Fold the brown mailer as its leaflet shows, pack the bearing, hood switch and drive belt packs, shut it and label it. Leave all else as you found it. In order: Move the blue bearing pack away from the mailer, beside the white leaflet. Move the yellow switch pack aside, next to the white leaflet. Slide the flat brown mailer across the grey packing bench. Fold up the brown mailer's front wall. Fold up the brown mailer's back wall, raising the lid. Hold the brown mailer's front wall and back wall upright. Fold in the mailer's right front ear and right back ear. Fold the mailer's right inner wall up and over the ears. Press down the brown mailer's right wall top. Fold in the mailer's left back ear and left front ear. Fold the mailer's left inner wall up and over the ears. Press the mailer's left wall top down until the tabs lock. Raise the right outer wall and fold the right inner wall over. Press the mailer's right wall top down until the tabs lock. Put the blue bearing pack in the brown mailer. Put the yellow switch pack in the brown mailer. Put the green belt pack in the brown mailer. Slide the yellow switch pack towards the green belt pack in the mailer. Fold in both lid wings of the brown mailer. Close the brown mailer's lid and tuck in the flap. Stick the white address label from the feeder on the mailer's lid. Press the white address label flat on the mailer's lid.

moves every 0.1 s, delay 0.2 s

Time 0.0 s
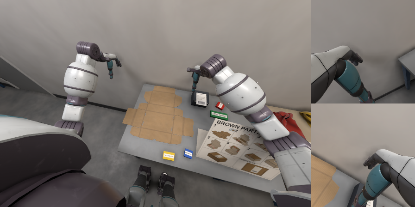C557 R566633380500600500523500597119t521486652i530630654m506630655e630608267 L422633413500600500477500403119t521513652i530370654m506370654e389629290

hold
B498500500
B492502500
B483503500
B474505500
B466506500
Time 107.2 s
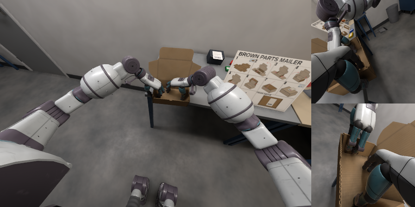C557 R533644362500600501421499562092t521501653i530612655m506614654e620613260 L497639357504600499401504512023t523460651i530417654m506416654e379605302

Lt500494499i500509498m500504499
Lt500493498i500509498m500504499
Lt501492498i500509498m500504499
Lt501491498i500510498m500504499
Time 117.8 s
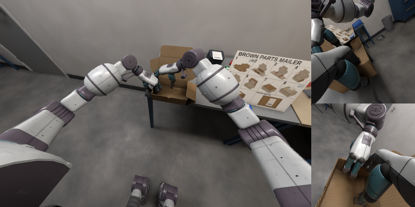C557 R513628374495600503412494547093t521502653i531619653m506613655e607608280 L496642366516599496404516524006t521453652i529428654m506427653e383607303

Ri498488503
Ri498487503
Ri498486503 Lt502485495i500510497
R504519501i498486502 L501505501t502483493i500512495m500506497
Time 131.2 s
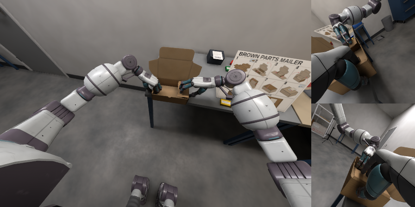C557 R548630354454588510413453518048t521523653i530591654m506592655e626616243 L496643365515599496404516525004t523453652i529429654m506429652e383607302

Rt500503500 L500507502
hold
hold
Rt501502500
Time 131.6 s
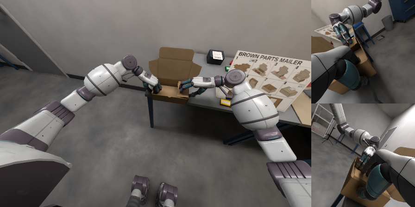C557 R548630354454588510413453518048t521524653i530591654m506592655e626616244 L496643366516599496404516524003t523453652i529429654m506429652e383608303

R501501501500500501500
R507500502501499506500
R512499502502498512500
R515501500502498516500
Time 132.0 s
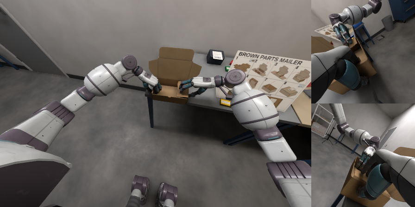C557 R548630354454588510414453518046t521525653i530591654m506592655e626616244 L496643366516599496404516524003t523453652i529429654m506429652e383608303

R516504498503499517500
R517506498504500519500
R517508498504500520500
R516510498503500519500 Lt502483494
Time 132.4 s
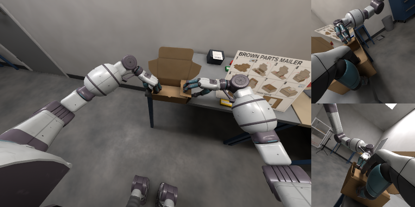C557 R553629354436576512425435514046t522525653i530591654m506592655e622622240 L496643366516599496404516524003t523453652i529429654m506429652e383608302

R514510498502500516500t499500500
R510509499502500511500t499499500
R505507500501500506500
R502504501t500499500
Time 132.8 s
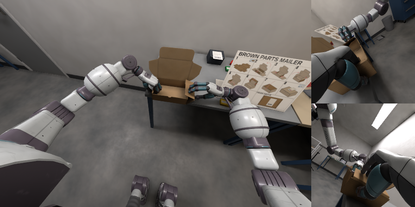C557 R559631353418555516446417510046t522525653i530591654m506592655e614629236 L496643366516599496404516524003t523453652i529429654m506429652e383608302

hold
R500501501500500500500
hold
hold
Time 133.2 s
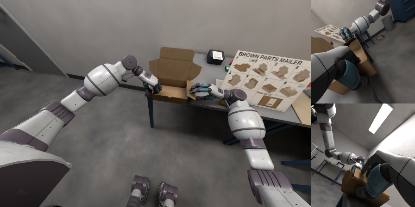C557 R561632353415550517451414509046t521525653i530591654m506592655e612630236 L496643366516599496404516524003t523453652i529429654m506429652e383608303

hold
R496498503499499497500e506495504 Lt501483494
R492495506498498493500e510491506
R489493507498499487500e515487507
R486493505497500483500
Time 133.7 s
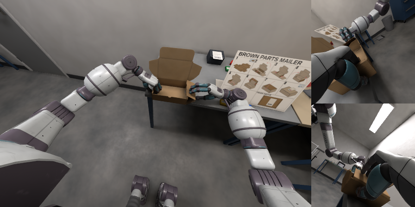C557 R559632353416553515448415510047t521524653i530591654m506592655e613630237 L496643366515599496404516524003t523453652i529429654m506429652e383608303

R483493504496500480500
R483494504496500479500
R483496505496500480500
R483498504497501481500
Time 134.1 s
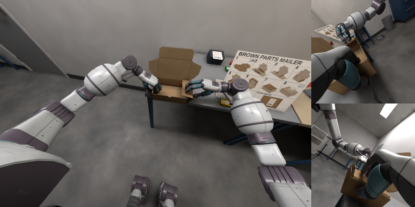C557 R554630355433574512428432513047t521524653i530591654m506592655e620623240 L496643366515599496404516524003t523453652i529429654m506429652e383608303

R485499504497501483500
R488500503497500486500
R491501503498500489500
R495502502499500492500t500502500
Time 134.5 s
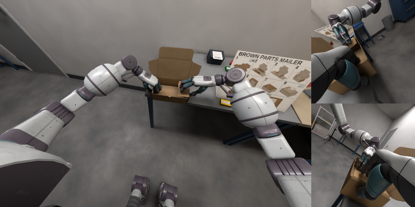C557 R548629356456589508412455516048t521523653i530591654m506592655e625615246 L496643366516599496404516524003t523453652i529429654m506429652e383608303

hold
Rt500503500 Lt500483494m501507497
hold
Rt501504500
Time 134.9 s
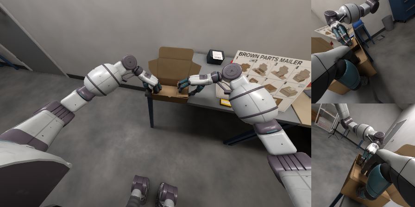C557 R547630356465593507408464517049t521522653i530591654m506592655e627612250 L496643366516599496404516524003t523453652i529429654m506429652e383608303

R499502502500500499500
R498503502499500496500
R498504503498499492500
R497506503498499490500t500504499
R496506503498500489500
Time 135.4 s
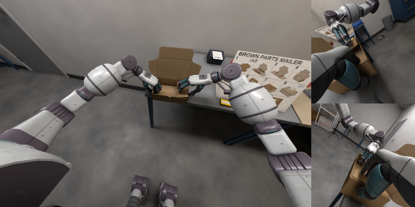C557 R547630356467594506407467517048t522523654i530591654m506592655e627612251 L496643366516599496404516524003t523453652i529429654m507429652e383608303

R496506501498500489500
R496505502498500490500t500504500
R496506502498500491500e501491512
R497506502498500492500t500504500
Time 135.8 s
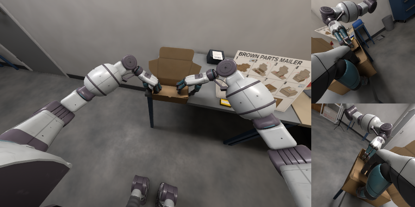C557 R546633356483598503403482517047t522524653i530591654m506592655e627608256 L496643366515599496404516524003t523453652i529428654m507429652e383608303

R498506501499500494500
Rm499500499
hold
hold
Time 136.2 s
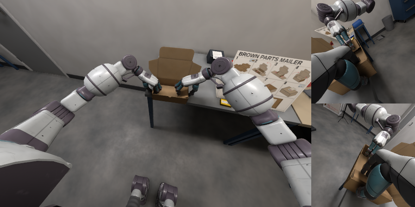C557 R546634356494600501402494517047t522524653i530591654m506592655e627605260 L496643366516599496404516524003t523453652i529428654m507429652e383608303

R501506501t500501500i500497500m500497500
R504509501i500496500m501496501
R505511501500500501500i500496500m501501501
R506511501500500502500i500496500
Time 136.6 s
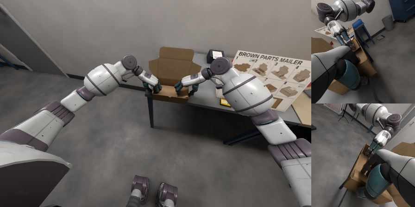C557 R546635356495600501402495517046t521524653i530591654m505591654e627605260 L496643366516599496404516524003t523452652i529428654m507429652e383608303

R506511500500500502500t500501500i501500500m500499500
R506509500500500502500t500506499i500498499m500496499
R505508500500500503500 Lt499483494
R506508500501500504500t500505499i500497499m500497499
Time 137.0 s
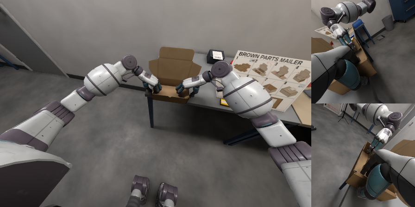C557 R548639356493600502402492517044t521525653i530587654m506591655e628606258 L496643366516599496404516524003t523453652i529428654m507429652e383608302

R506506500501500504500t500503500i500498500m500498500
R505505500t500503500i500497500m500498500
R503504501500500502500t500504500i500496500m500498500
R502503501500500502500t500505499i500495500m500497500
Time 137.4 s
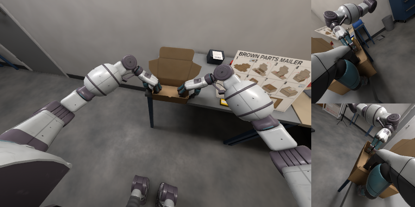C557 R550642356487599503402487517035t522531652i530585654m506587654e628608254 L496643366516599496404516524003t523453652i529428654m507429652e383608303

Rt500506499i500495500m500497500
R501502501t500506499i500494499m500496500
R500502501t501506499i500494499m500496499
R500502501t501506499i500494499m500496499
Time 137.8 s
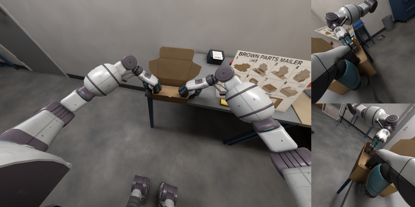C557 R551643356485599503403485517026t522536652i530582654m506583654e628609253 L496643366516599496404516524003t523452652i529428654m507429652e383608303

Rt500506499i500494499m500496499
Rt500505499i500494499m500496500
Rt500506499i500494499m500497500
Rt501507498i500493498m500497499
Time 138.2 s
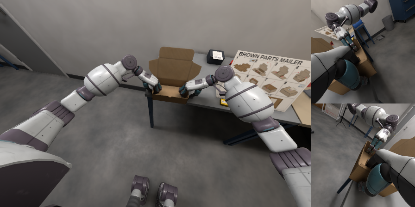C557 R551643356485599503403485517014t522543651i530576653m506578653e628609253 L496643366516599496404516524003t523452652i529428654m507429652e383608302

Rt501508498i500493498m500496499
Rt501509497
Rt501510497i499494499m500497500
Rt501511497i499493498m500497500
